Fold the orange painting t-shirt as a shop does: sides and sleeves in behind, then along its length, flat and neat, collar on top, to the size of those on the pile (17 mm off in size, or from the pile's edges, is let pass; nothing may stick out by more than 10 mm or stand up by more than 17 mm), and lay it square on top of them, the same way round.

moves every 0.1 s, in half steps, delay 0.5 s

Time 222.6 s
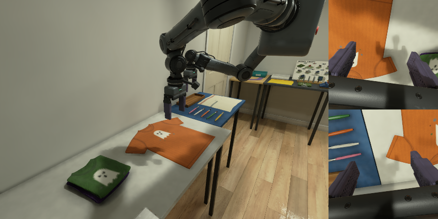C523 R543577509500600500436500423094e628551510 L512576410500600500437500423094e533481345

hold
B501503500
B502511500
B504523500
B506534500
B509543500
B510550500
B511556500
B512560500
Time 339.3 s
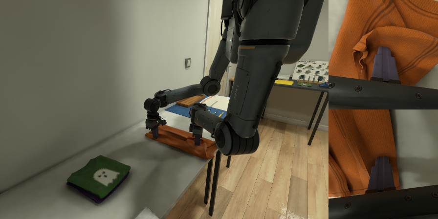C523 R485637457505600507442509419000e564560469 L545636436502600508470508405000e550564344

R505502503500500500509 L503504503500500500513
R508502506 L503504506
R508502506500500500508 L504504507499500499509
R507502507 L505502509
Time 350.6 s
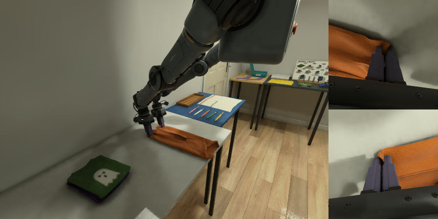C523 R495637491521597485578475443007e552534481 L476637464521597485422526556008e499534407

Le493488507
L501500499e486474515
Le486468520
L501502499e487468522
Re507510496 Le492476518
R500502497e521526487
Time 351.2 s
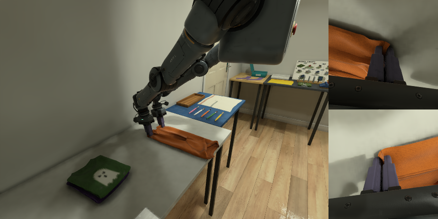C523 R495637491521597485578474443007e552535481 L476637464521597485421526556008e500535406

Re528536478
R501502499e527536473
Re523532472
Re519526473
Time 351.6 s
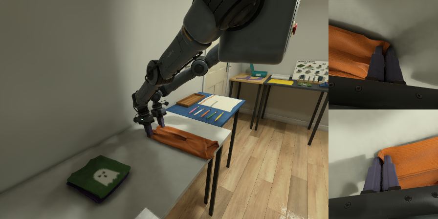C523 R495637491521597485578474443007e552535481 L476637464521597485421526556007e497528410

Re513520472
Re509516474
Re504512478
Re501508480
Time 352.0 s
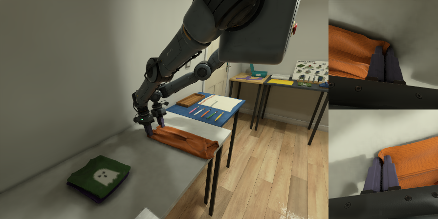C523 R495637490521597485578474443007e557541477 L476637464521597485421526556007e496527411

Re495502483
Re491498484
Re488496487 L501500499
R501490499500500500500 L501490499501500499500e488486505
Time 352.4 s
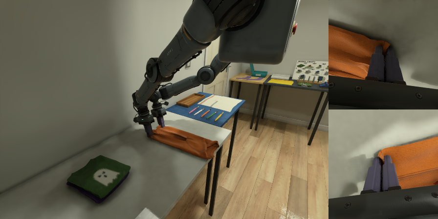C523 R495637490521597485578474443007e560545471 L476637464521597485421526556007e496527411

R503474497497500503500 L501474499503500497500e481476506
R504466499496500504500 L501464499506500497500e480476505
R504462499497500503500 L506462497504500496500e483478505
R504462496496500501500 L506462495504498496500e488478508
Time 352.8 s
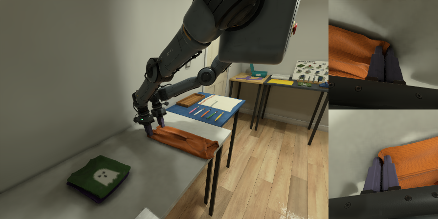C523 R495637490521597485578474443007e559546467 L476637464521597485421526556007e496527411

R506464495494502503500 L504462496504498496500e494478511
R507468496494502503500 L500462500506498497500e492492500
R509472495496500501500 L507468496504500496500e481510479
R506474495497500503500 L515472487500500494500
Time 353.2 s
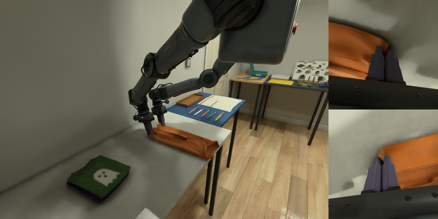C523 R496632490519597483579474444006e563549464 L476632464522597488422525557007e493523412

R507470493497500503500 L516470485500500494500
R512462492497500503500 L512462489504500496500e456516445
R518458490497502503500 L513456491506498497500e448498445
R519458486496502504500 L521456484503500497500e449488449
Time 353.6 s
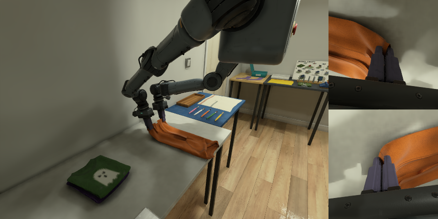C523 R497624489517596479579474444006e567552462 L477624464523597492421523557007e491519413

R522458483496500504500 L527458482504500496500e455486452
R525458483496500504500 L527458482504500496500e462488451
R527458479500500506500e537514491 L525456480507500502500e462484451
R531460478504502507500 L530458479508498506500e460480450
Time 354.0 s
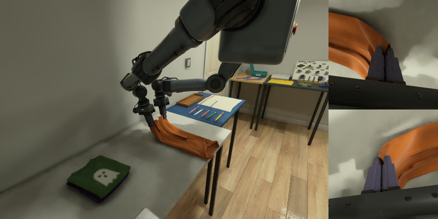C523 R499617488515596477579475445006e571554460 L480617462526596494422525558007e483525402

R535462474508502512500 L537460475509498510500e462474451
R538462471510502515500 L540462473512500513500e464470457
R544466469510500515500 L543466470512500513500e468466464
R546472467510500515500 L547470469510498515500e475464474
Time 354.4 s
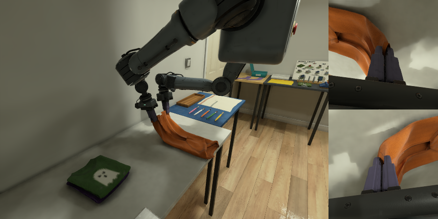C523 R504607484511596474580476445006e578558456 L485607458528596497422524558007e472522390

R549480467512502516500 L550478466512498516500e478464482
R550486466512502516500 L552484465512498516500e483466493
R552490462512502516500 L552488462512500516500e491478502
R553490463512502516500 L553490463512500516500e498488510
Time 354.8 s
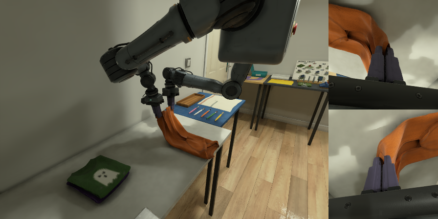C523 R512598478502598480581487442006e591562453 L492598452519598505420513559007e464516379

R555494462510502515500 L555494462510498515500e503486524
R552500462509500513500 L555498462509498513500e508486539
R552508462506500510500 L553508463506500510500e513490547
R553514461504500507500 L553516463505500506500e521496551
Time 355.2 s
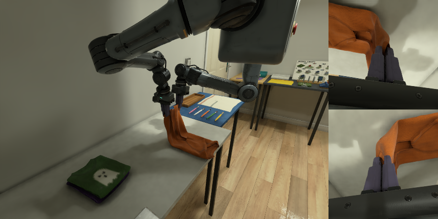C523 R522593471489599489581503441006e610564449 L503593444507599514419497558007e459509375

R550520463504500507500 L550520463504500504500e528498555
R547526466504500507500 L546526464503500506500e534514553
R544528469504500507500 L544528469504500507500e538528549
R539528468503500506500 L543528470504500507500e546520561
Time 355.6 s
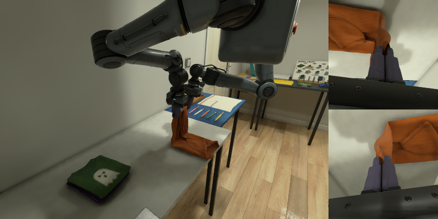C523 R534592462477597498579517441006e633560450 L515591436495597523419483556006e459505380

R533528471503500506500 L537528475504500504500e548516554
R528528475503500506500 L530530479504500504500e542526538
R525526483503500503500e450474609 L524526482501500504500e541522533
R516516488501500501500e464486559 L513516488500500503500e526510523
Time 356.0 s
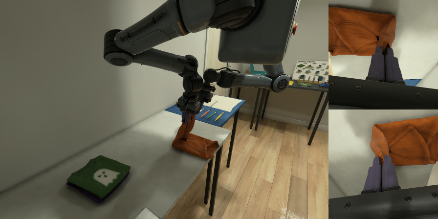C523 R546596454472596502578524442006e650553459 L527596427490596526420477555006e465506392

R506504497e489496512 Le508502509
hold
hold
hold
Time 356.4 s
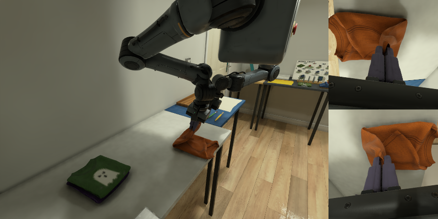C523 R554602448467594504576529442006e650545486 L535602422486594530421471554006e474512403

hold
hold
hold
hold
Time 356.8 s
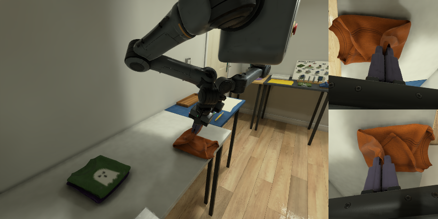C523 R556605446467594505576530442006e645543494 L537605420485594530422470554006e478513406

hold
R503506495 L504506496e515500511
R509512492503502500500 L509512492500498503500e527504524
R510514494506502500500e430504539 L512516492498498504500e534506529
R510516496507500499500e433506527 L510516494497500505500e535508528
R513522491506500497500e441514512 L510520491497500505500e536516522
R513522491504502499500e446516503 L513522488498498504500
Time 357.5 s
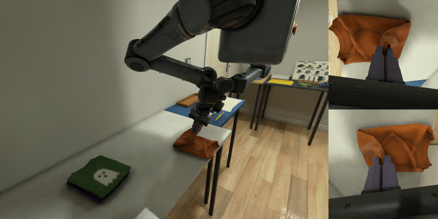C523 R556604446467594505576530442006e645543493 L537604420485594530422470554006e478513406

R513524494507502499500e452520492 L512522489498498507500
R513526494508500500500 L513524491498498507495
R513530491507502499500e488524468 L513528491497498508500e540522512
R512532492507502499500e507524459 L510532491497500508500e542516517
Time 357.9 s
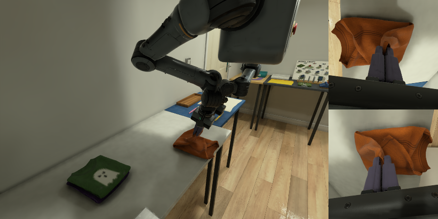C523 R558607445467594508576532443006e634544500 L539608419482594529422468554006e484514411

R510532494506500500500e526512466 L509532492500500506500
R509532495504500502500e534504475 L507532496501500504500
R507532496503500503500e525500486 L507530496501500504500e514530485
R506530497503500503500 L506530495503500503500e506536476
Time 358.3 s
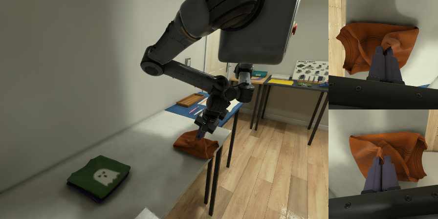C523 R561613443467593513575535444006e624548498 L542613416477594527423466554005e492519414

R504528496503500503500 L504528496503500503500e503532476
R504526496501500504500 L503526497503500503500e504526480
R503524497501500504500 L503524497e502522482
R503522500 L501522499501500501500e500520482
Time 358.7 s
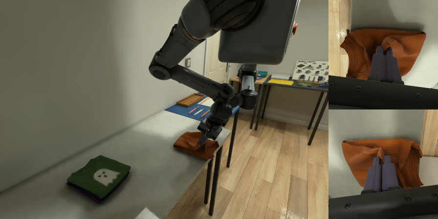C523 R563620441467593518575537445006e629551491 L544620415472592526424462554004e500524416

R501518499501500501500 L499518499503500503500e500518482
R503516500 L501516499e499514484
R500510497 L500510500e500508492
L500504500
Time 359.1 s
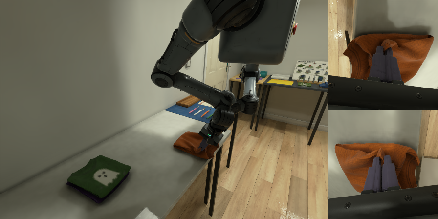C523 R564627441464591519574540446006e631551490 L545627414470591528425459553004e501531411

hold
R501500501
hold
R503504500 L500504497499500499500
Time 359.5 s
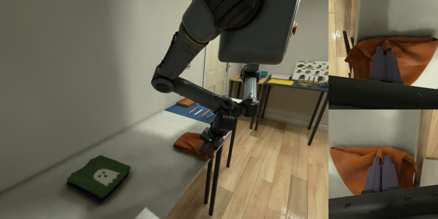C523 R565631440463591520573542446006e631552489 L545631414469590529426458552004e501535407

R506508500497500497500 L500506494497500497500e487502488
R505508503496500496500 L499508493496500496500e478500485
R503506503495500494508 L499508493495500494511e475492490
R503504500494500490500 L499504496495500491500e472484496
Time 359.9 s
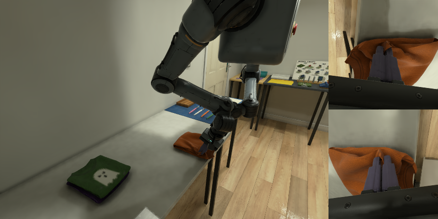C523 R565631441463591520573542446006e631552489 L545631414469591529426458552004e501535407

R504502499492500488520 L500500497492500488523e468480497
R503500497489500488500 L502500496489500488500
R507498496490500485518 L507500496490500485524e469482493
R510500494488498484500 L512502495490500482500e463488479
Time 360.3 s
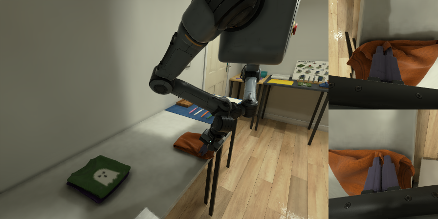C523 R566633441465592519574540445006e632551490 L545633413471592527425460553004e499535405

R511502488488498484503 L512502489487500482504e463494471
R513500488488500484500 L515500490487502482500e470496473
R515498490487500485500 L515498490490502485500e476498476
R515492492489498488500 L512492492492500488500e480500478
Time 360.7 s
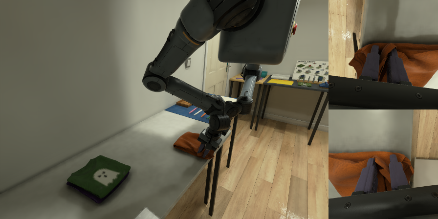C523 R566633440473595513577530443026e635549492 L545633412478595522422469555026e493532404

R512484495495498491500 L509484495494500490500e483500478
R500474500496500493500 L500474497495500491500e478500472
R494464505495500494497 L492464500495500494496e474500467
R488458513493500493500 L481458503495500494500
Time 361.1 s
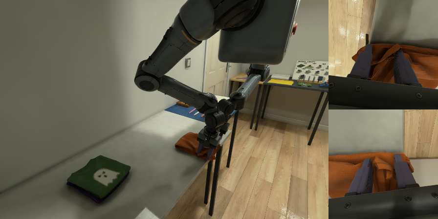C523 R568633439485599505580515442040e644548487 L548633410491599513420485557040e485530399

R481456527496500493490 L470456508496500493490
R472460538499500496500 L454460514
R465466545500500497488 L448466520499500499490
R463476546 L448476523
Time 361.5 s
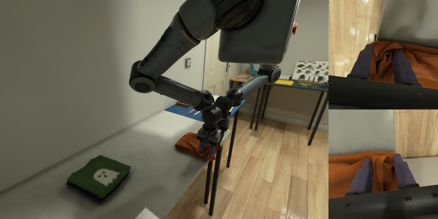C523 R570630438492600499581506441040e652548477 L550630409499600508419494558040e481530393

R464486540 L452486521
R476492527501500501500 L471494515
hold
hold
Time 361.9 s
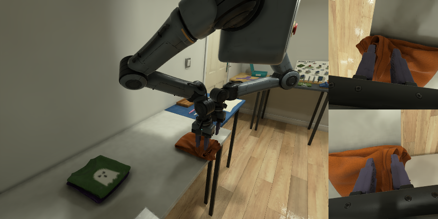C523 R567620443497600495581500442030e656549451 L543620411503600505419500558030e473524389

hold
hold
hold
R499500501
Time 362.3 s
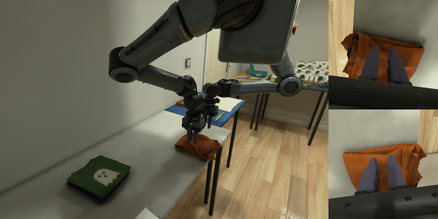C523 R560617451497600495581500442020e648553436 L533617415503600504419500558020e467518386

R497500500
hold
hold
hold
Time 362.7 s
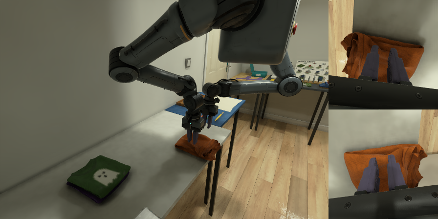C523 R560617451497600496581500442020e648553437 L534617415503600504419500558020e467518386

R500506494499500499493 L507506502500500500493
R501514486500500497480 L512512505499500499480e510506515
R501518483499500496500 L515518505496500498500
R499518484 L517520507496500498500
R500522479497500497500 L518522502496500496500
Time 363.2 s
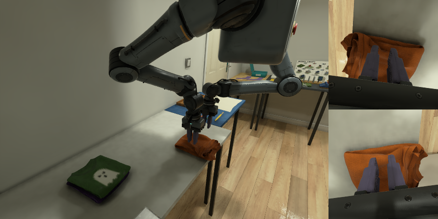C523 R560617451497600496581500441020e648553437 L534617415503600504419500558020e467518386

R502526482497500494500 L518526502496500496500
R499528484497500494500 L514528504497502497500
R501530486499500496500 L514530504497500497500
R502532490 L510532502497500497500
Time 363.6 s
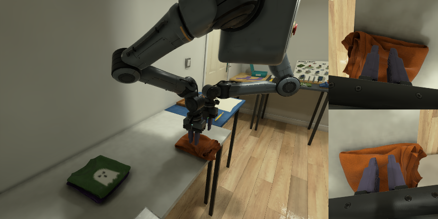C523 R560619449499600495581498442020e648554439 L536619416504600503419501558013e469520388

R502530493 L507532502
R502528496 L504528502500500500500
R500526497 L503524500
R500524497 L501522499
